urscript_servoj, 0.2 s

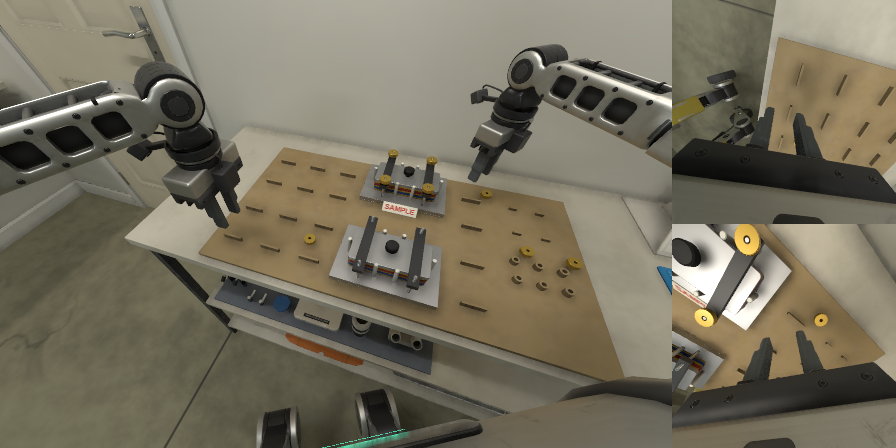R joints 77 56 -76 71 83 -91 -12, 510 -410 115, -1 1 -100, 43 -90 -1, 34. L joints 82 35 -82 97 84 -94 -56, 455 130 133, 0 0 -100, 89 -47 0, 28. Torso joints 365. Base. Head -10 50. Camera 116 -13 474, 63 -11 -76, -17 -99 0
servoj([1.3440, 0.9821, -1.3262, 1.2340, 1.4418, -1.5891, -0.2110]) # right
rq_move(176) # right
servoj([1.4271, 0.6026, -1.4366, 1.6991, 1.4602, -1.6418, -0.9702]) # left
rq_move(190) # left
set_torso([0.365])
set_base([0.000, 0.000, 0.0000])
set_head([-0.1689, 0.8711])

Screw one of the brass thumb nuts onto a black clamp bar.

servoj([1.3682, 0.8859, -1.3280, 0.9549, 1.4131, -1.5675, -0.5764]) # right
